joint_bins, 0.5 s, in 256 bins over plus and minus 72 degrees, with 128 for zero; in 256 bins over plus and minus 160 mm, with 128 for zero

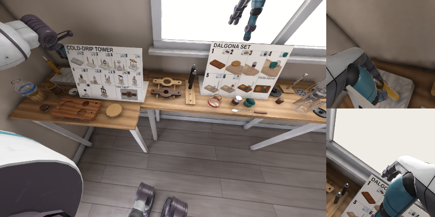R joints 117 38 -61 103 68 -88 40, 781 -78 382, -1 1 -100, 94 34 0, 119, tips 21 -14 152, 30 130 154, 6 130 155. L joints -17 85 44 97 48 -74 77, 600 804 137, 2 4 -100, -41 -91 -4, 6, tips 23 -40 153, 24 -77 154, 9 -56 78. Torso joints 379. Base. Camera 219 25 556, 52 19 -83, 35 -94 0

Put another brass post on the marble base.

128 128 128 128 128 128 128 255 128 128 128 128 128 128 128 128 128 131 122 131 123 142 146 84 0 128 126 127 128 130 127 128 128 128 128 128 128 128
